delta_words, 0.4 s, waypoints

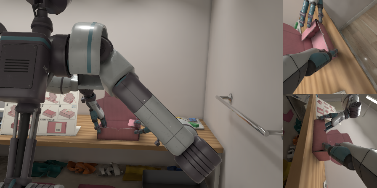R 70 462 1508, 18 53 83, -82 -38 42, 29, tips 88 108 107, 43 152 140, 8 162 149. L -283 471 1535, -48 85 21, -87 -43 -25, 27, tips 89 -108 107, 45 -153 140, 6 -157 151. Base. Camera 1329, 1 17 98, 100 -3 0

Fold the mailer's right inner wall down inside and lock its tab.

R left 12 up 11 away 18 tipnear 7 ccw 11 tipright 11 close 1t500500500i500499500m500500500 L left 6 down 11 away 1 tipnear 1 ccw 1 tipleft 4 close 2t501500500i498501501m505503502 B500500500
